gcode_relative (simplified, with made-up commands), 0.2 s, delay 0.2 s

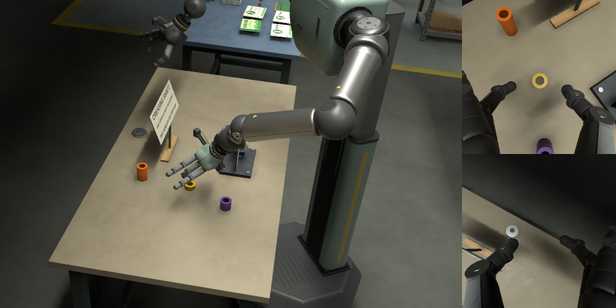R 550 -340 1117, 60 -13 -79, 2 -98 18, 64, tips 0 -42 145, 23 101 131, 0 40 147, -23 101 131. L 535 114 937, 27 -51 -82, -92 -40 -5, 70, tips 0 45 145, 23 -103 129, 0 -43 146, -23 -103 129. Base. Camera 1040 1490 2065, -33 -74 -58, -93 36 7

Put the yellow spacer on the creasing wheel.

T1 G91 G1 X0.0 Y0.0 Z0.0 A0.0 B0.0 C0.0 S63.8
T2 G91 G1 X0.6 Y-1.4 Z-6.8 A-0.8 B0.3 C0.7 S70.4
